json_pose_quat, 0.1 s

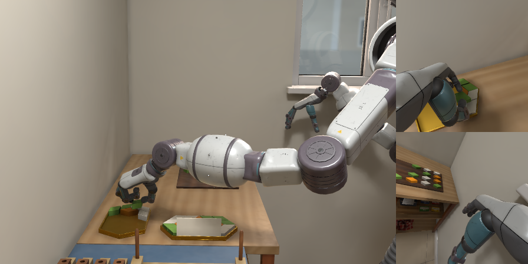R 528 -315 1004, 0 -1 -100, 100 0 0, 119, tips 21 -14 152, 30 130 154, 6 130 155. L 724 633 869, 21 -31 -93, -82 -57 1, 12, tips 25 -34 134, 27 -78 136, 9 -55 79. Base. Camera -196 1636 1384, 55 -81 -20, -83 -56 1
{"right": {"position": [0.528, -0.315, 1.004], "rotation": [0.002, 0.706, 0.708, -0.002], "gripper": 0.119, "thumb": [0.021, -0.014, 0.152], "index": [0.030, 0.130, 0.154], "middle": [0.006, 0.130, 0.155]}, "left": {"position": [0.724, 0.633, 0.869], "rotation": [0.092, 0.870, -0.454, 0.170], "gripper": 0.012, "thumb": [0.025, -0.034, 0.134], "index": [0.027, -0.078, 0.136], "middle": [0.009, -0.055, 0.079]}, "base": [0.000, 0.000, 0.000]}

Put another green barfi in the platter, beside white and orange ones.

{"right": {"position": [0.528, -0.315, 1.003]}, "left": {"position": [0.723, 0.654, 0.862], "rotation": [0.091, 0.866, -0.462, 0.169], "gripper": 0.000, "thumb": [0.025, -0.042, 0.130], "index": [0.028, -0.070, 0.132]}}
